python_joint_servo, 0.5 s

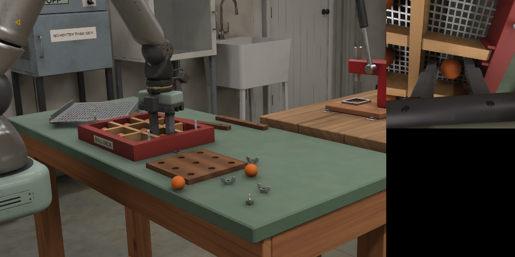R joints 17 25 16 123 -12 34 -8, 456 -26 22, 0 0 -100, 27 -96 0, 37. Torso joints 506. Base. Camera -276 -1129 369, 58 78 -24, 79 -61 -5
arm.servo_j([0.297, 0.434, 0.274, 2.147, -0.214, 0.587, -0.142])
arm.gripper.move(0.037)
torso.move(0.506)
base.move(0.000, 0.000, 0.000)

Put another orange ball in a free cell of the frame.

arm.servo_j([0.332, 0.357, 0.299, 2.134, -0.172, 0.674, -0.189])
arm.gripper.move(0.044)
